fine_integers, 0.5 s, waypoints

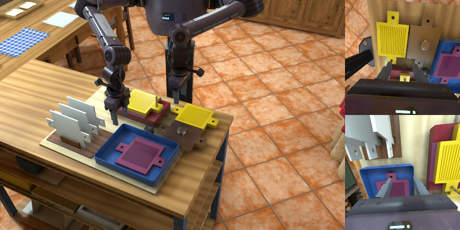R 601 -176 135, 1 0 -100, -94 35 -1, 58. L 471 56 158, 0 0 -100, 94 -35 0, 58. Base. Camera 1584 166 1052, -74 -10 -67, -11 99 -2
60068,-17574,13523,-17917,25760,-90,5841,47133,5592,15777,-25778,-17938,6,5771,0,0,0

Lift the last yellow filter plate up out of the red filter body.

45650,-20540,16046,-17979,25810,-15,5841,45246,-5129,16233,-25854,-17830,16,5771,-6,-1,0
